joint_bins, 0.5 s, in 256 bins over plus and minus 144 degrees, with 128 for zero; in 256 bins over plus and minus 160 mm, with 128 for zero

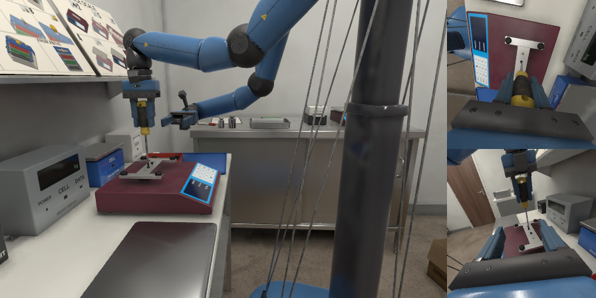R joints 39 8 67 83 -103 74, 472 -252 211, 41 91 -6, 91 -41 1, 70. L joints -33 38 63 0 -102 -72, 557 -100 238, 0 0 -100, 96 -27 0, 32. Torso joints 831. Base. Camera 463 740 363, -16 -96 -25, -99 17 -1

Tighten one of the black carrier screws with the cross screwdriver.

128 128 128 128 128 128 189 128 128 129 128 127 173 0 128 128 128 128
